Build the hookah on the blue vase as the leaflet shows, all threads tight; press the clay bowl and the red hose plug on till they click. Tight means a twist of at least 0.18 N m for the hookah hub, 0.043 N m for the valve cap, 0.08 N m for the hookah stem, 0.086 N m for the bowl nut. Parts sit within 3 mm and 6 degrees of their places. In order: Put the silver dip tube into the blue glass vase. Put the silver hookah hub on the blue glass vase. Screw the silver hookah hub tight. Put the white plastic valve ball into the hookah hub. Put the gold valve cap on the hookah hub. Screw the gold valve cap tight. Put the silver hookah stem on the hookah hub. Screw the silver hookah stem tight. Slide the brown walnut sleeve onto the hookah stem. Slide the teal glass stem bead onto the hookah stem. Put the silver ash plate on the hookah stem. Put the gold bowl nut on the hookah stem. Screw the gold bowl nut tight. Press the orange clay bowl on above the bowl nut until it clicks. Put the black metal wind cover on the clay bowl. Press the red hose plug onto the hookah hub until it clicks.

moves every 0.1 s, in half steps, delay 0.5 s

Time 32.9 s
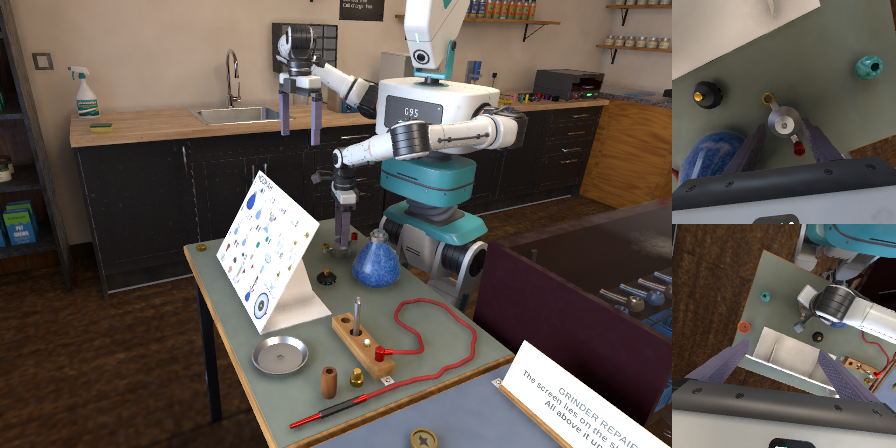C525 R476579569500600500567500426128e463526642 L509656568499600500472500596066e544562509

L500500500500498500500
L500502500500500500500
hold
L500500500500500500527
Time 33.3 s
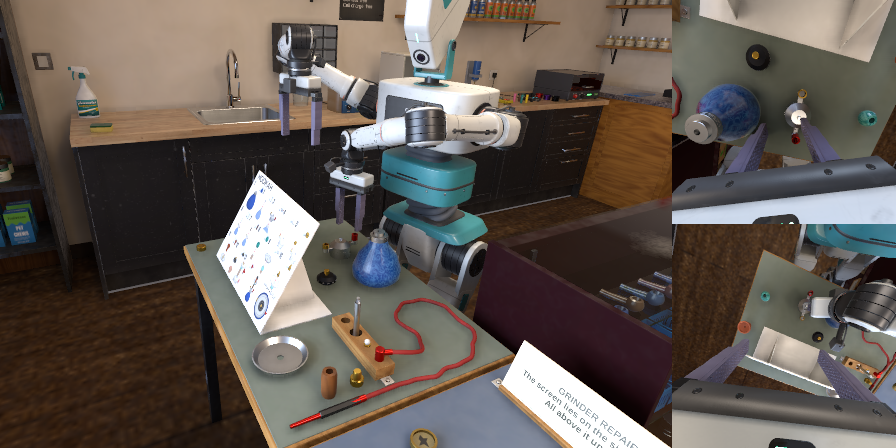C525 R476579569500600500567500426128e463526642 L514642562500600500420499561061e550552501

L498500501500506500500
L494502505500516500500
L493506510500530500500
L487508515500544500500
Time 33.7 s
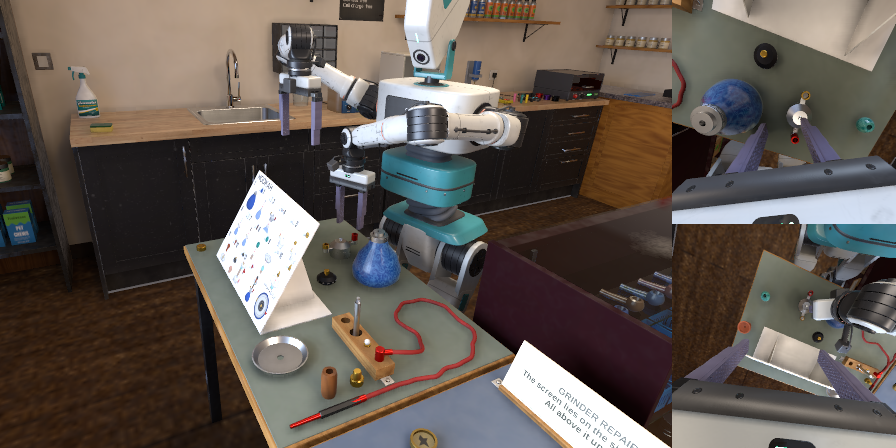C525 R476579569500600500567500426128e463526642 L514642562500600500418500557061e551551500

L483512520500558500500
L482516524500566500500
L482518524500564500500
L483520520500556500500
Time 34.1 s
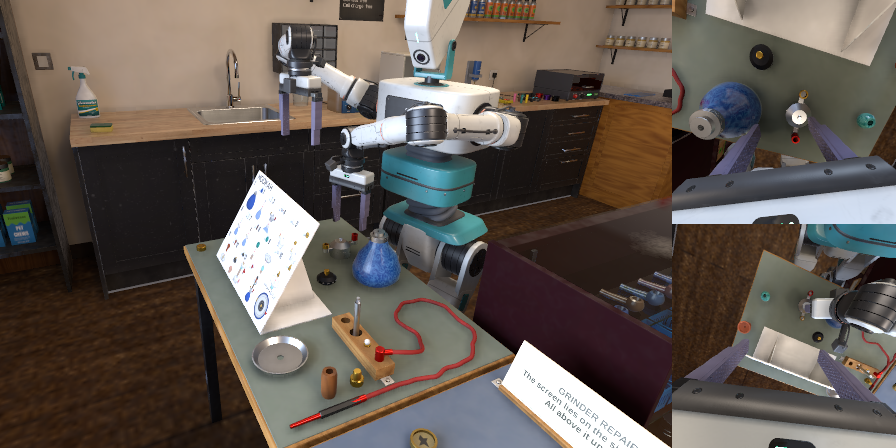C525 R476579569500600500567500426128e463526642 L514642562500600500423500564088e550552501

L488522513500540500500
L494524506499522502500
L499518502
L500506500502502501500
